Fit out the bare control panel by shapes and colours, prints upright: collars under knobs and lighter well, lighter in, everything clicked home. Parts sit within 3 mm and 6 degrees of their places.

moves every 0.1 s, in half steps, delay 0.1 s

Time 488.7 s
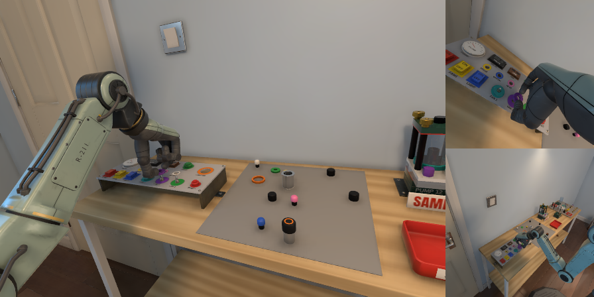C521 R449563396499600500542500591009t523536629i524575631m508553578r487551569e412552300

R500510500
R500510500i501495498
R500510500
R498508499
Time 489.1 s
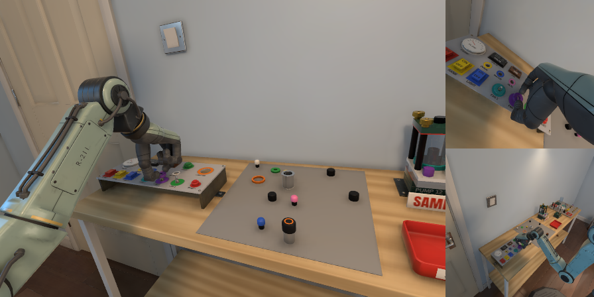C521 R449565396499600500542500591009t523536629i524575631m508553578r487551569e412552299

R498508499
R500508500
R502510501
R500508500
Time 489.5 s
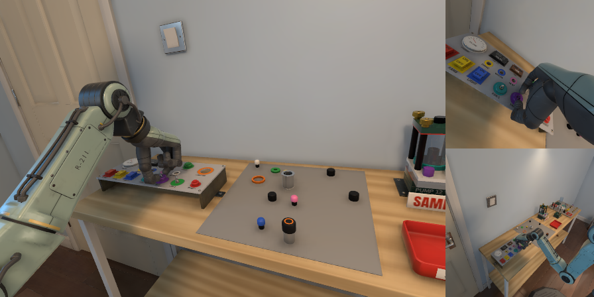C521 R449567396499600500542500591009t523536629i524574631m508553578r487551569e411552297

hold
hold
hold
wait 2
Rt500501500i500498499
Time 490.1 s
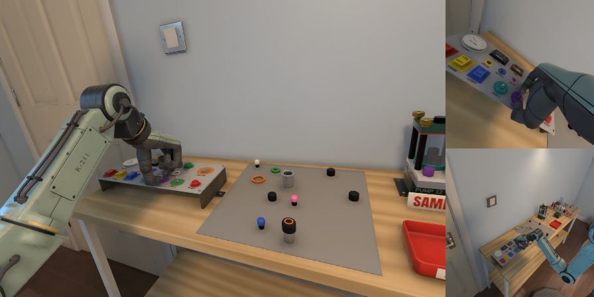C521 R449568396499600500542500591009t523536629i524574631m508553578r487551569e411552297

R500498500t500499500i500499500
Ri500501500
Rt500499500
Rt500499500i500502500
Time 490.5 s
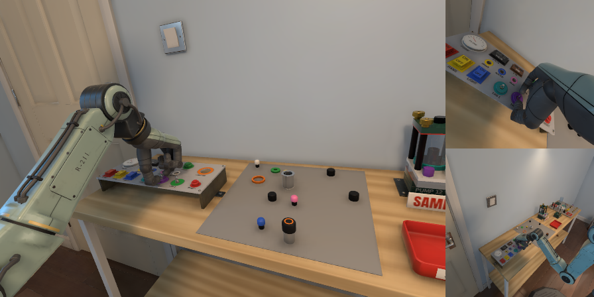C521 R449568396499600500542500591010t523535629i524575631m508553578r487551569e411552297

R500494500t500496500i499506500m500499505r500499505
R500476500t500492501i499509499m500500507r500498507
R504456500m500500507r500498508
R531442508500506500500t500497500m500500506r500499505
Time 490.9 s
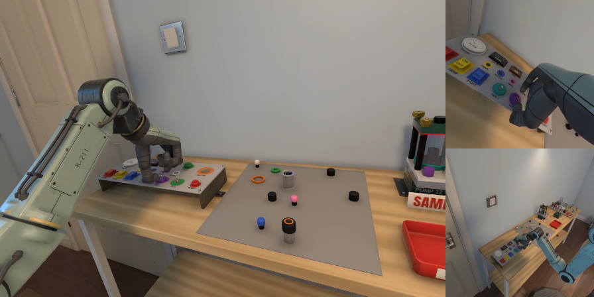C521 R449564396499600500542500591020t523528629i523582630m508552584r487549575e412552298

R560442515499512502500m500500504r500500503
R585462519499520502500m500500503
R599486524498530499500r500500501
R601498525499534497500
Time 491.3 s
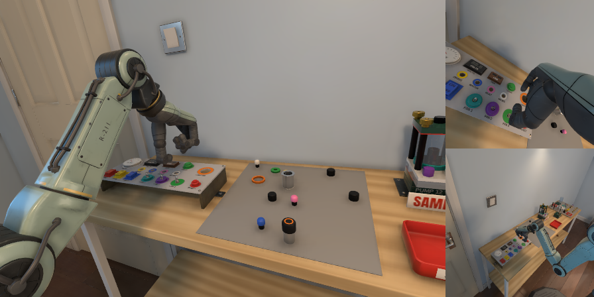C521 R463554399498600500553501585022t523527629i523585630m508552589r487549579e419550310

R597500523499536497500
R591500521499538497500
R588500522499538497500
R588502522499538497500
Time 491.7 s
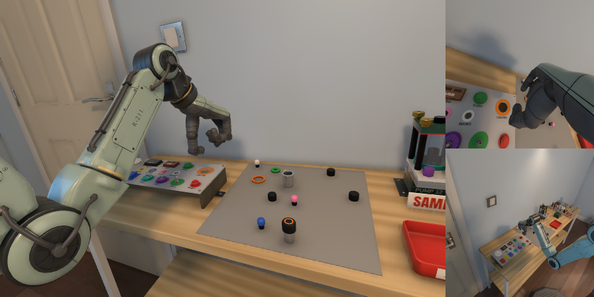C521 R484554404498600500574501567022t523527629i523585630m508552589r487548579e427547320

R591502521501538498500
R593504522501538498500
R596510524499538497500
R599524524499534497500
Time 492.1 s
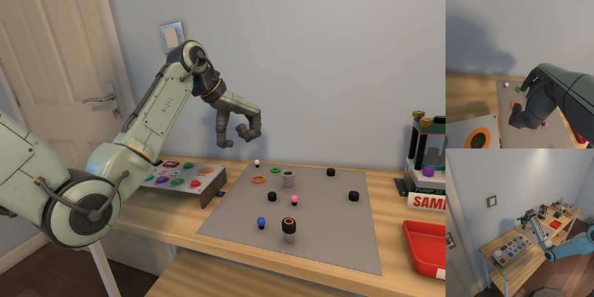C521 R505554408498600500590502543022t523527629i523585630m508552589r487548579e436541330

R596538524500528496500
R581560519500520496500
R558578514
R532580509
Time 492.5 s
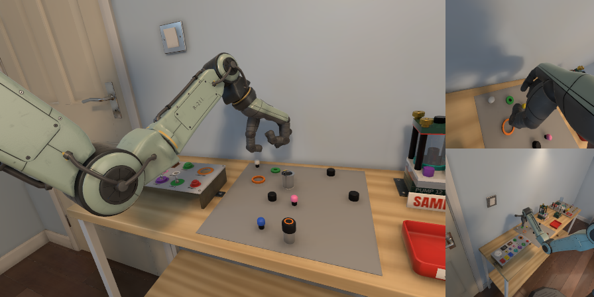C521 R524565413499600499596501526022t523527629i523585630m508552589r487548579e445535337

R512572503
R500558500
R498542499
R497520501
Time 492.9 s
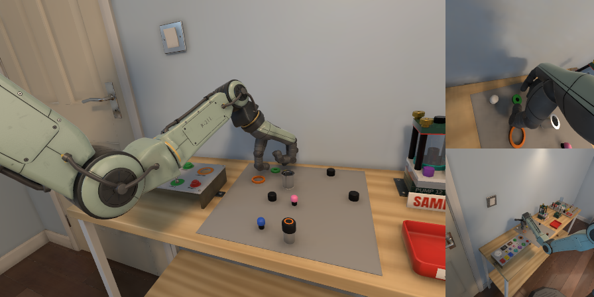C521 R527579414500600500596501526022t523527629i523585630m508552589r487548579e445535336

hold
hold
R500500500
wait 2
R500502500500502500500t500502500i500499501
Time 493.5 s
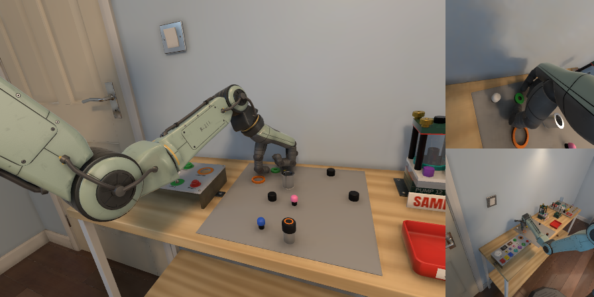C521 R527580414500600500596500526022t523527629i523585630m508552589r487548579e445536336

R498504499t500506500i501496501
Ri501495500
Ri501495500
R500502500i500495500
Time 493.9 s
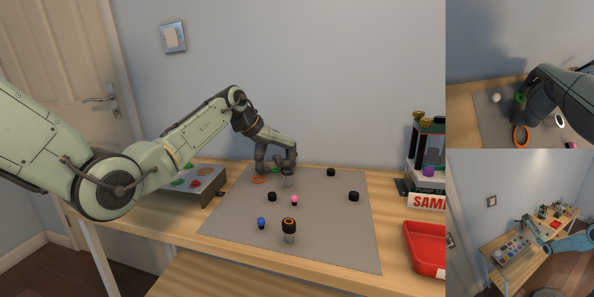C521 R527581414500600500597500526016t523532629i523581631m508552589r487548579e445536336

Ri500495500
Rt499502499i500495500
Rt500503499i501495500
Rt500501499i500499499
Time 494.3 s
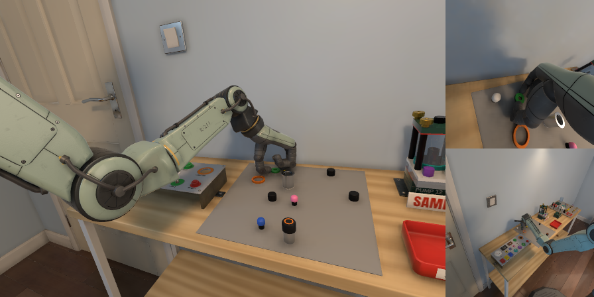C521 R527581414500600500597500526012t522533629i523576631m508552589r487548579e445536336

Rt501502499i501498499m500500497r500500497
Rm500499496r500500496
Rt501503499i501496499m500500496
R500498500m500500496r500500497
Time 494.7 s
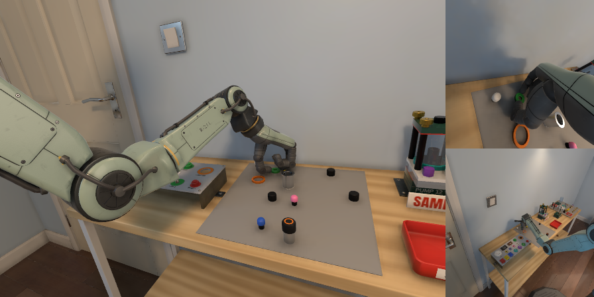C521 R527581413500600500597500526010t522534629i524576630m508552587r487549577e445536336

R500486500m500500496r500500497
R500470500m500500496r500500497
R496444500t500503499i500496499m500500496r500501497
R486424496500498500500
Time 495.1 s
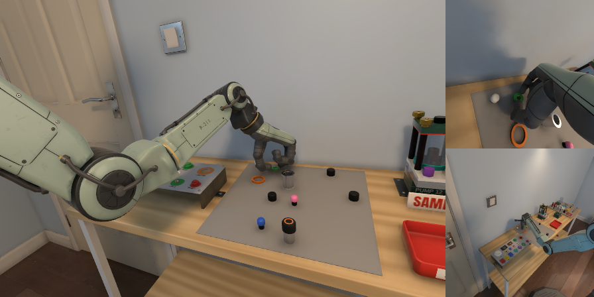C521 R527577413500600500597500526009t523535628i524575631m508552582r487549573e445536336

R463424488500494500500t500503499m500501498r500501498
R440436478499488502500
R423456472499478502500m500501499r500501498
R415472469499470502500
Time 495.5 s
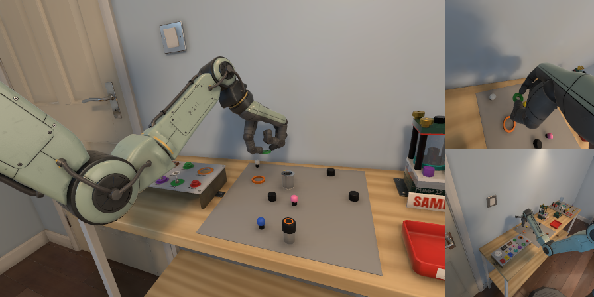C521 R519562411500600500595500530009t523535629i524574631m508553579r487550570e442537334

R417488470499466502500
R422496473499466502500
R426502474499466502500
R428502475499464502500
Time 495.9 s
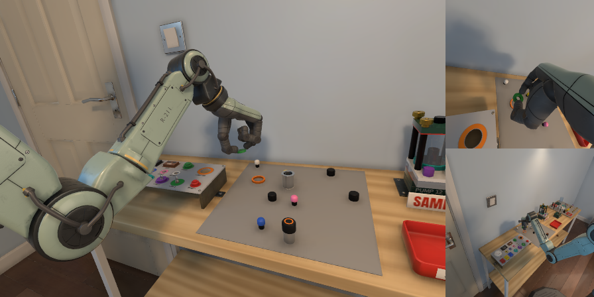C521 R501558405501600500585499552009t523535629i524574631m508553578r487551569e433544325

R428502475499464502500
R428502475499466502500
R426502474499466502500
R423502472499466502500
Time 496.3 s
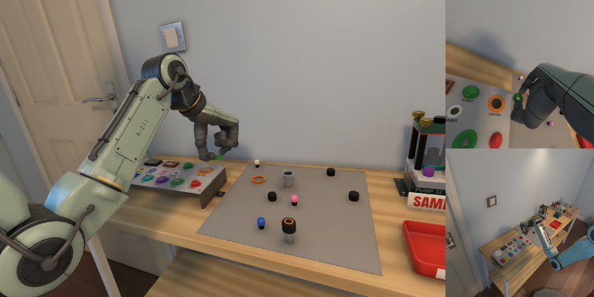C521 R485558399501600500569499572009t523535629i524574631m508553578r487551569e426548316

R419500471499466502500
R420500472501470503500
R428504475501476503500
R442508479499484502500
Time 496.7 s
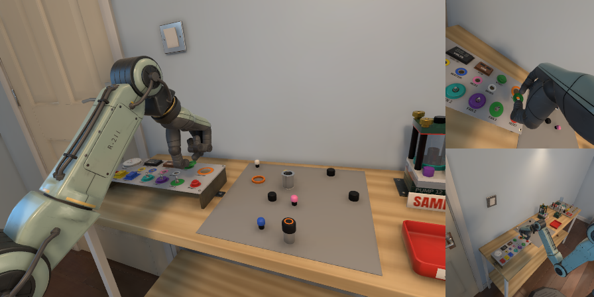C521 R468558393501600500549499587009t523535629i524574631m508553578r487551569e418551306

R467516488499492502500
R488524497
R498518499t500502499m500500501r500500501
R500506500i500497498m500500502r500500502
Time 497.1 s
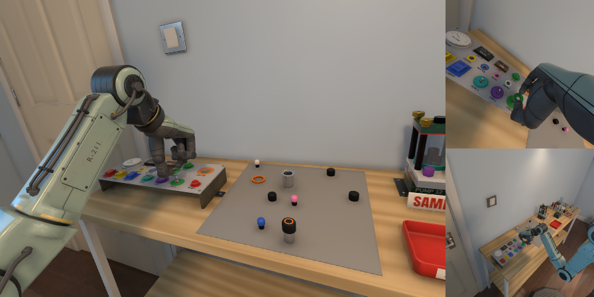C521 R460561390500600500543500590009t523535629i524574631m508553578r487551569e414552300

Rm500499503r500499503
hold
hold
hold
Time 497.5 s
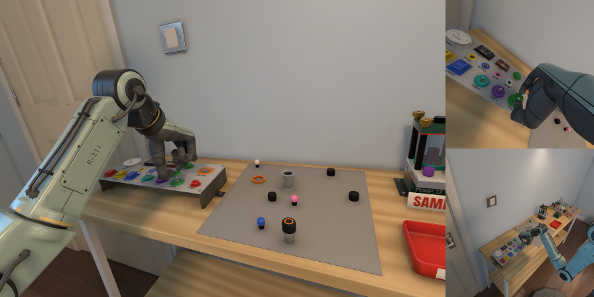C521 R460562390500600500543500590009t523535629i524574631m508552581r487550572e414552300

hold
R500500500502500504500
R503502499504500512500
R503504499505500518500
R504504500507500519500
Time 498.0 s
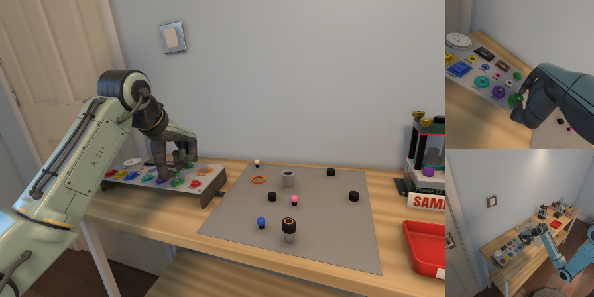C521 R460562391494600502543501591009t523535629i524574631m508552581r487550572e414552300

R503504499506500516500
R501506498
R500510500
R500510500
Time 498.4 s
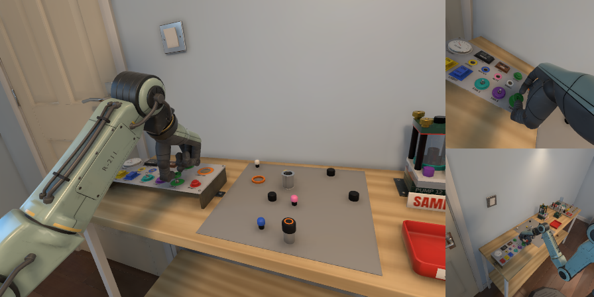C521 R460564391485599505542501591009t523535629i524574631m508552581r487550572e415552300

R500508500
R500508500
R500510500
R500510500
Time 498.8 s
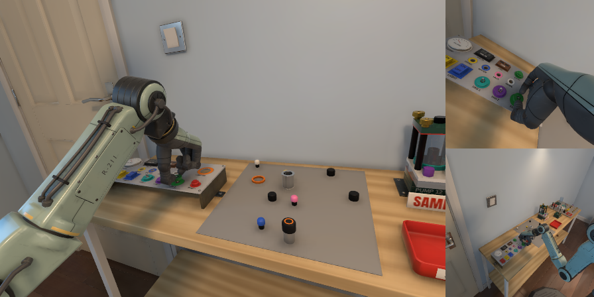C521 R460566391485599505542501591009t523535629i524574631m508552581r487550572e414552299

R500508500
R500508500
R500508500
hold
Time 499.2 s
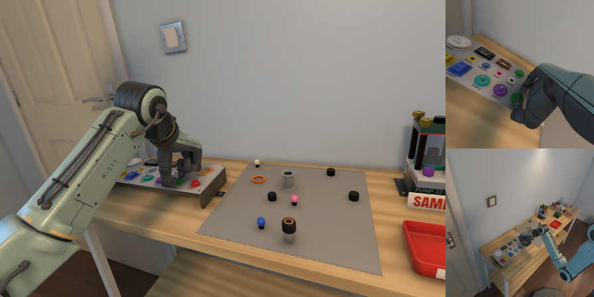C521 R460568391485599505542502591009t523535629i524574631m508552581r487550572e414552298

hold
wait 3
Rt499501500i500498500
R500498500t500499500i500499500
Ri500501500
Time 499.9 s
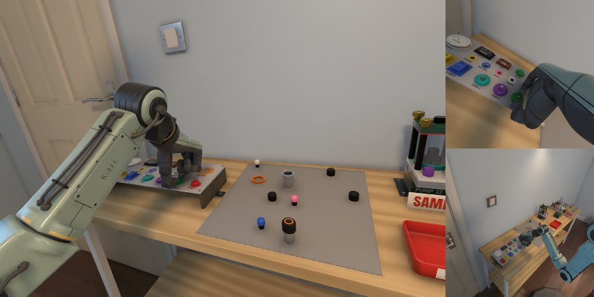C521 R460568391485599505542501591009t523535629i524574631m508552581r487550572e413552298

hold
Rt500498500i499504500m500500501r500500501
R500494500t500495500i499507500m500500505r500499504
R500478500t500492500i499509500m500500506r500499506
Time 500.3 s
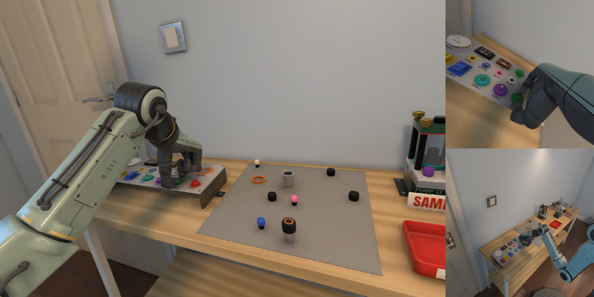C521 R460568391485599505542502591012t523533629i523577631m508552582r487550573e414552298

R503460499t499491500i499510499m500500505r500499505
R523444505i499507500m500500503r500500503
R547440512499500497500t499498500m500500502r500500502
R573460519498500496500
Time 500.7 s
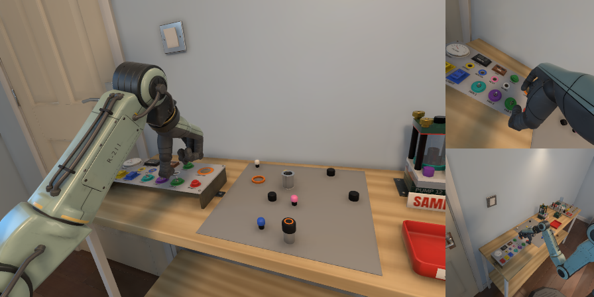C521 R463558391486599506542501591027t522523629i522588630m508552588r487548579e417551303

R592484524497500493500
R599494524497500491500m500500501
R599498524496500488500
R596506524496500488500
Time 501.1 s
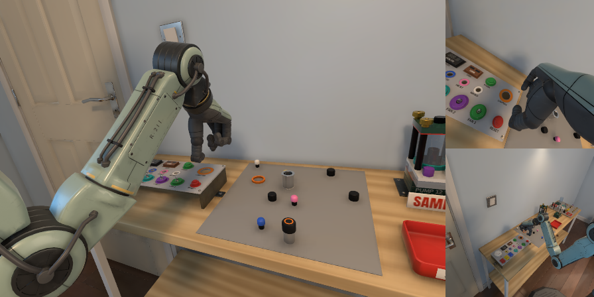C521 R483554396491600503542501591027t522524629i522589631m508552589r487548580e430548314

R596514524496500488500
R593528522498500489500
R584544521498500492500
R564564515
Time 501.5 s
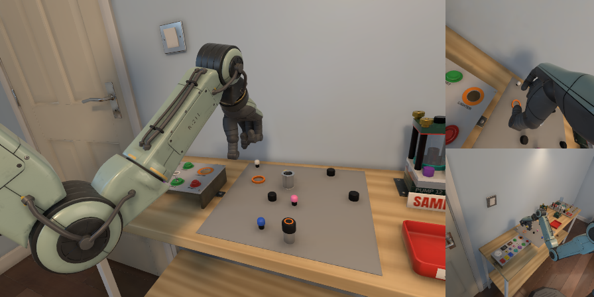C521 R504559401498600500542501591027t522524629i522589631m508552590r487548580e440543321

R544576509500502496500
R523576505
R508566503
R500550500
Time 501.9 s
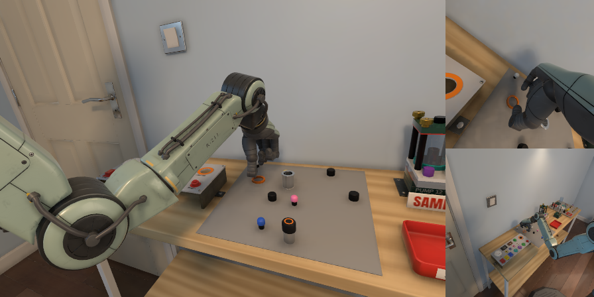C521 R513574403499600499542501591027t522524629i522589631m508552590r487548580e443542321

R498536499
R498518499
hold
hold
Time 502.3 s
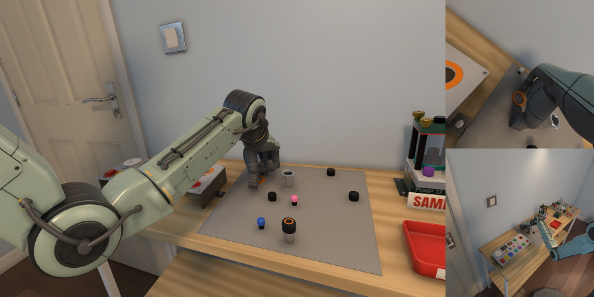C521 R513580403500600500542500591027t522524629i522589631m508552590r487548580e441543320

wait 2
R500504500t501504500i501496500
R498506499t501505500i501495500
Rt500505500i500495500
Ri500495500
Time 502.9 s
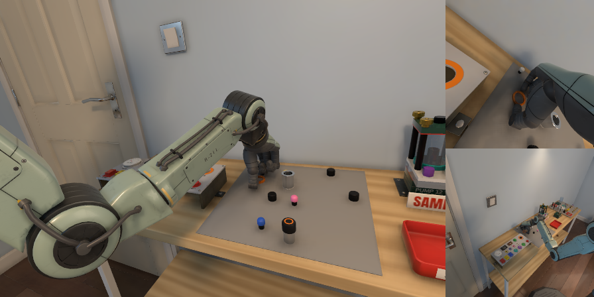C521 R513581403500600500543500590023t522527629i523586630m508552590r487548580e441543319

R500502500t500502500i501495500
Rt500502500i501495500
Rt500498500i500499500
Rt500501499i500498499m500500498r500500498
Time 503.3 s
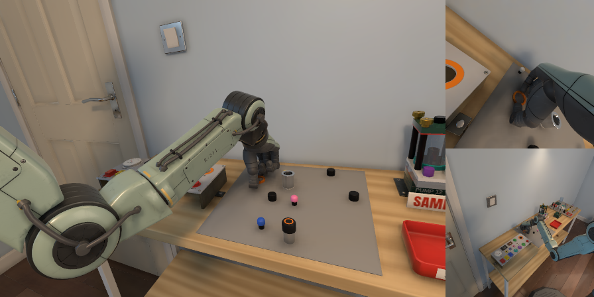C521 R513581403500600500543500590018t522530629i523581631m508552590r487548580e441543319

Rm500499496r500500496
Rt501504499i501496499
Rm500500496r500500496
Rm500500496r500500497
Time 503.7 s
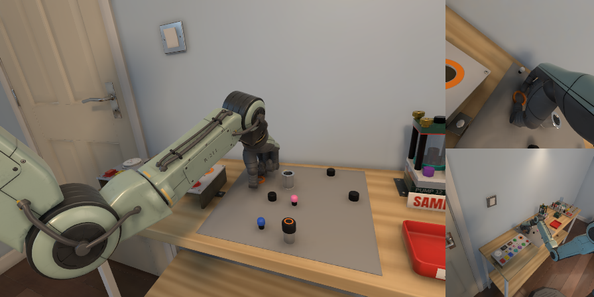C521 R513581403500600500543500590017t522530629i523580630m508551586r487548576e441544319

R500500500t500503499m500500496r500500497
R499486502i500496499m500500496r500501497
R499468502
R496442500m500501497r500501498
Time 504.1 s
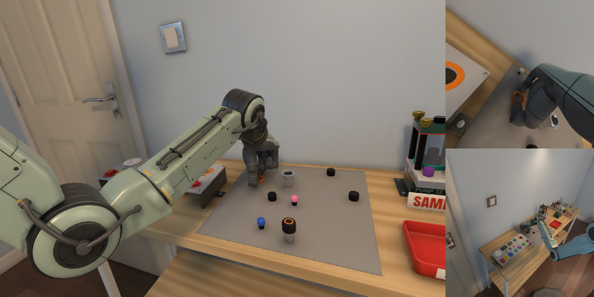C521 R513578403500600500543500590016t523530629i523580631m508552581r487549572e441543319

R487422499
R464420500500506500500m500501498r500501498
R438430500500512500500
R415454499500520500500
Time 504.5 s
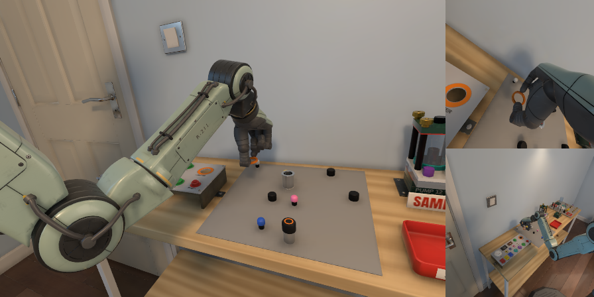C521 R507563403500600500546500589017t523531629i523581631m508553578r487550569e441543321

R403478499499524502500
R398496499499524502500
R406504498499522502500
R427520498499514502500
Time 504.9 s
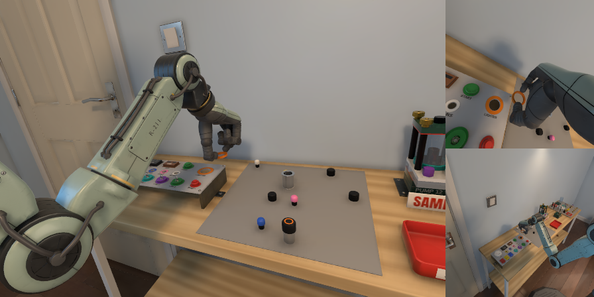C521 R486558402501600500560499580017t523531629i523581631m508553578r487551569e429547318

R451532499499506502500
R474536500499502502500
R493530500
R500516500
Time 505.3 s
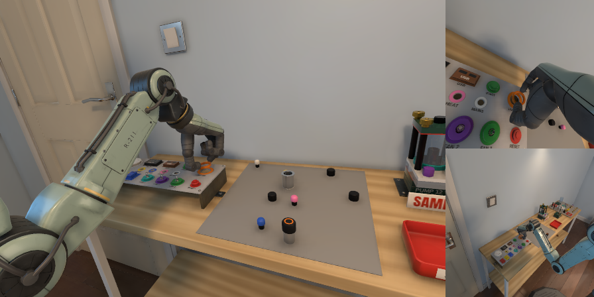C521 R477565402500600500564500577017t523531629i523581631m508553578r487551569e422549313

R500506500
hold
hold
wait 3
R500500500503500502500
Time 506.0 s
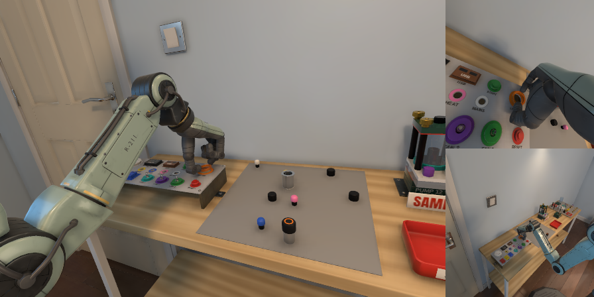C521 R477566402500600500564500577017t523531629i523581631m508553578r487551569e421550312

R501504498509500508500
R501508498508500510500
R501508498
R500504500502500501500
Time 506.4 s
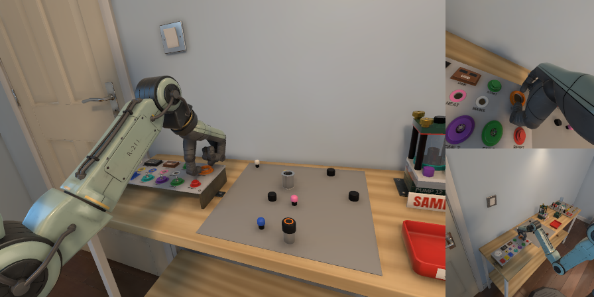C521 R477567402495600504564500577017t523531629i523581631m508553578r487551569e421550310

R499502502
hold
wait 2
R500498500t500501499i501498499
Rt501500500i500499500
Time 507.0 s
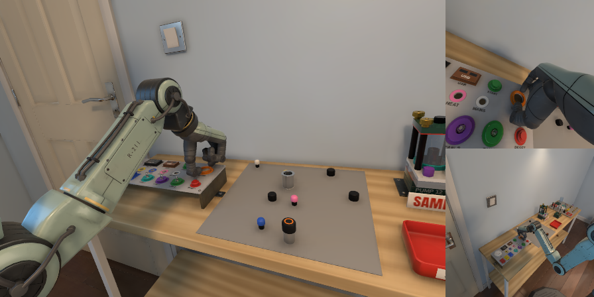C521 R477568403495600505564500577017t523531629i523581631m508553578r487551569e421550310

Rt500499500i500501500
hold
R500498500t500498500i500502500m500500501r500500501
R500494500t499495500i499505500m500499506r500499505
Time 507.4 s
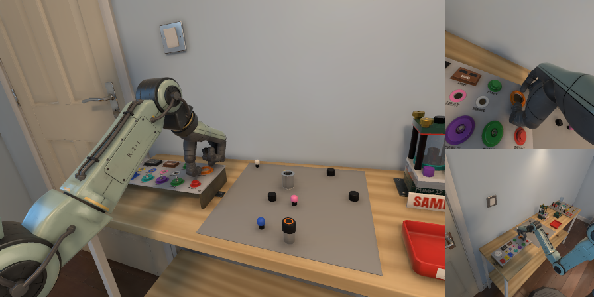C521 R477568403495600505564500577018t523530629i523581631m508553578r487551569e421550310

R500480500t499494500i499507500m500500507r500499506
R500464500t499496500m500500507r500499507
R500454500m500500506r500499506
R500452500
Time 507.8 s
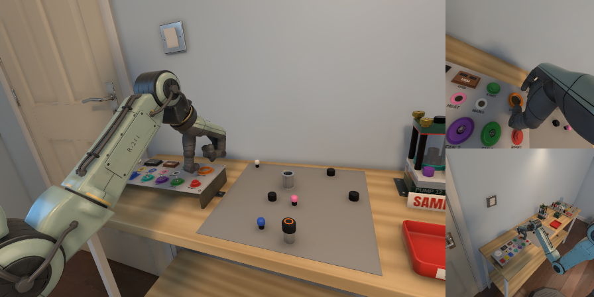C521 R477563403495600505564500577027t522524629i522588631m508553585r487549575e422549312

R500452500
R500456500m500500501
R500472500
hold
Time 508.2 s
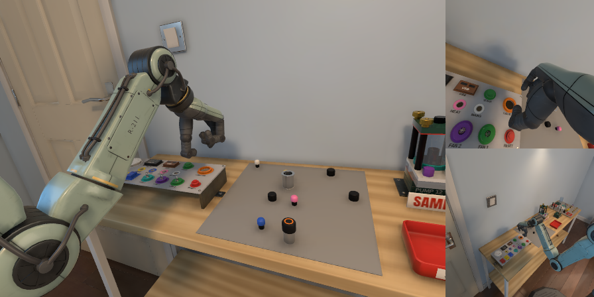C521 R477553403495600505564499577027t522524629i522589631m508552589r487549579e426548317

hold
hold
Rt501500501i500501502
Rt501495509i498508511
Rt501482518i497522518
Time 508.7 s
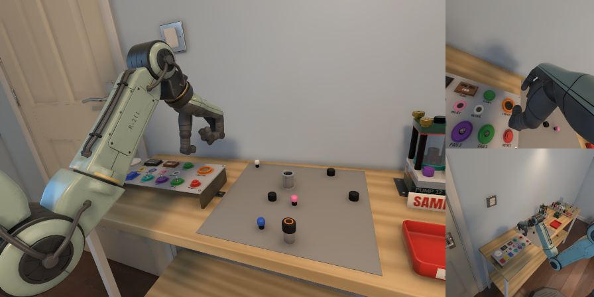C521 R477552402495600505564500577028t522523630i522590633m508552589r487549579e426548317

Rt499470517i498528514
Rt500471508i500521506
Rt497484500i501512499
Rt498493498
